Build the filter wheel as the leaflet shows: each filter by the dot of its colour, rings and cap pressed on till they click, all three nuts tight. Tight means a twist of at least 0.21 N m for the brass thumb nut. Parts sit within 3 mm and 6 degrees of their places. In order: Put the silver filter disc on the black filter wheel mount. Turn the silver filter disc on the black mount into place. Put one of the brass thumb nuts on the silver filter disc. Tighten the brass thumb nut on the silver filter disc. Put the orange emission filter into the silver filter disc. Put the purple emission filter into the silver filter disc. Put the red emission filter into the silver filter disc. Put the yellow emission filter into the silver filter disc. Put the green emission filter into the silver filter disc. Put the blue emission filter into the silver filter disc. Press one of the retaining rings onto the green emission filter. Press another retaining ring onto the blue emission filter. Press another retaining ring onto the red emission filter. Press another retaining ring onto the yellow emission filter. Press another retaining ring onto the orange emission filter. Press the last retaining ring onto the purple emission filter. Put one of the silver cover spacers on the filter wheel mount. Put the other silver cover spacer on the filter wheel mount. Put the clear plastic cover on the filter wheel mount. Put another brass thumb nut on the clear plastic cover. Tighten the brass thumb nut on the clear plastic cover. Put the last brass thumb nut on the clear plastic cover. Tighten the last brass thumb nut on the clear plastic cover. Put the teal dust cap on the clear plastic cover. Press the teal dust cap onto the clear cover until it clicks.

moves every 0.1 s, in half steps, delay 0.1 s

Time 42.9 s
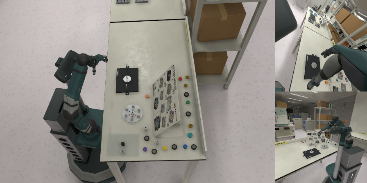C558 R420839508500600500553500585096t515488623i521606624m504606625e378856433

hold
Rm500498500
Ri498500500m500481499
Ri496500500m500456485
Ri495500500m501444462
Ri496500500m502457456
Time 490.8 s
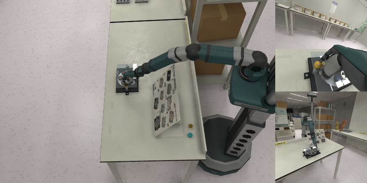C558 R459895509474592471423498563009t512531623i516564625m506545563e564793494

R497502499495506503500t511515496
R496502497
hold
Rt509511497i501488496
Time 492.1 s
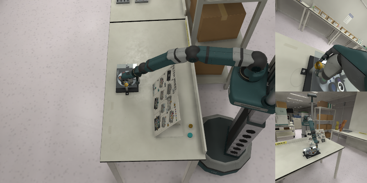C558 R458895508491599492405493531017t512525623i515569625m506545563e564796493

R498500492538454495500
R498502492539452497500
R501502493540454499500
R502502495539454501500
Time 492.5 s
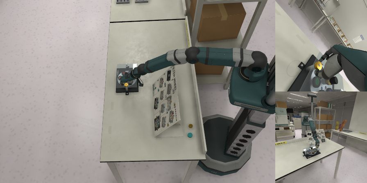C558 R458895508492597521401494491018t512525623i516569625m506545563e563796491

R503502494540456503500
R503502494541456505500i499501500m500500502
R503502494538460507500t503503501i499497500m500499512
R502502495525476505500m500499511
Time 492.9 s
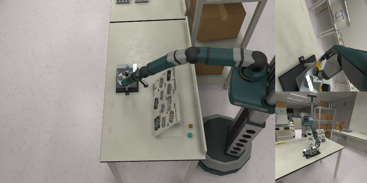C558 R458895508479587544408498460017t512525623i516569625m506544566e563793489

Rt503503501
Rt502504500i500496500
R501500502500500500500t501499500i500496500
Rt501505499i500495499
Rt502519494i502483494m500500498
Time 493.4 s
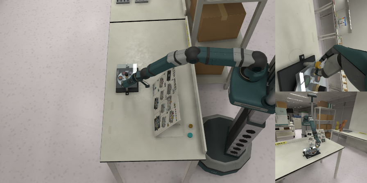C558 R458895507477585547410500456013t515527624i515566625m506544574e563793489

Rt504532488i505471488m500500497
R500500500497502499500t504535485i506468485
R500498500488510495500i506468485m500500497
R499496503480520493500i506468485m500500497
R497496504475526491500m500500497
